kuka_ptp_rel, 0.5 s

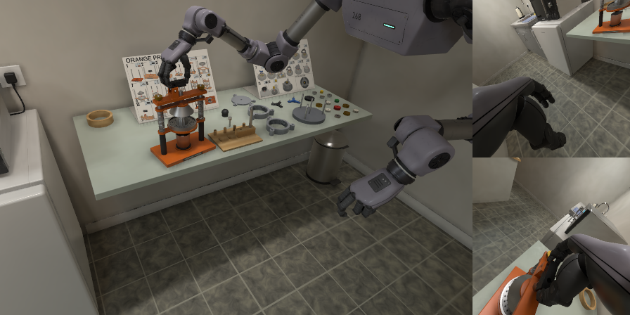R joints 17 24 107 35 -86 -9, 541 -349 1079, 0 1 -100, 94 33 0, 55, tips 16 10 125, 23 80 126, 5 79 125, -12 43 55, -28 40 51. L joints -48 12 139 15 -60 5, 200 256 947, -14 -15 -98, -99 10 12, 59, tips 15 -9 124, 24 -84 125, 5 -84 126, -11 -40 66, -27 -37 60. Torso joints 690. Base. Camera 713 649 1479, -31 -75 -58, -94 35 6

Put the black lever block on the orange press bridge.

R: PTP_REL {A1 -0.99, A2 -0.51, A3 -1.13, A4 -0.40, A5 2.03, A6 -2.21}
R: GRIP(39.5)
L: PTP_REL {A1 0.00, A2 -0.10, A3 0.00, A4 -0.01, A5 -0.03, A6 -0.08}
